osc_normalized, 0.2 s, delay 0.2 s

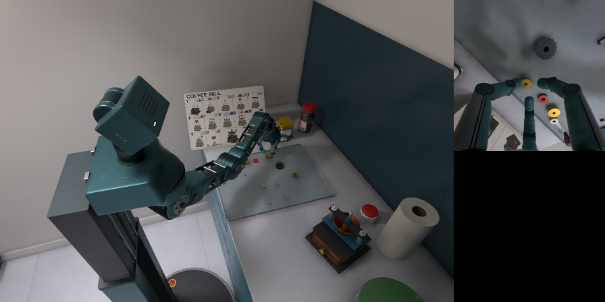R 543 429 58, 0 -1 -100, -90 -43 1, 33, tips 0 -25 152, 21 12 153, -22 13 153. Base. Camera 179 -502 991, 12 72 -68, 98 -20 -4

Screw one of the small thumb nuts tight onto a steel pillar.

[-0.001, 0.004, -0.003, 0.001, 0.004, 0.004, 0.55, 0.000, 0.000, 0.000, 0.000, 0.000, 0.000, 0.000, 0.000, 0.000, 0.000, 0.000, 0.000]
